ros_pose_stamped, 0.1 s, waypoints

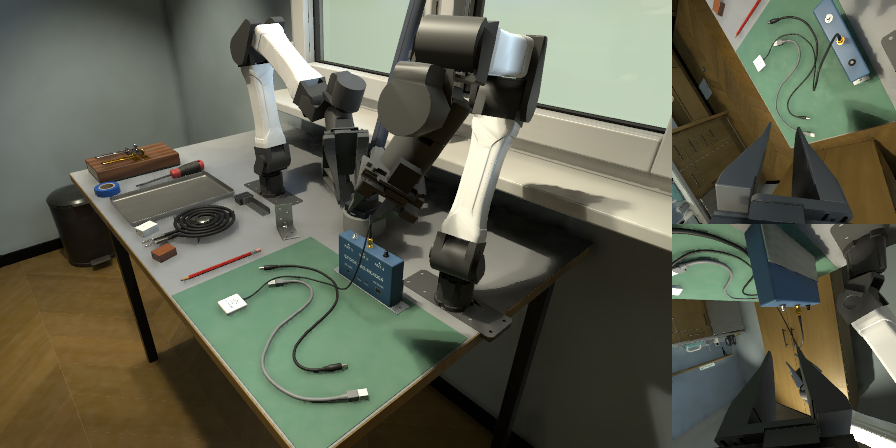R 140 100 157, 53 78 -33, -82 57 1, 32. L 242 250 226, 36 -34 -87, -58 65 -49, 32. Camera 623 645 513, -56 -67 -49, -77 64 -1
right_pose: {position: {x: 0.1397, y: 0.1003, z: 0.1567}, orientation: {x: -0.378, y: 0.724, z: 0.271, w: 0.509}}
right_gripper: {position: 0.0319}
left_pose: {position: {x: 0.2420, y: 0.2499, z: 0.2260}, orientation: {x: -0.351, y: 0.901, z: -0.232, w: 0.107}}
left_gripper: {position: 0.0320}

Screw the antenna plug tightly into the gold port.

finished: true
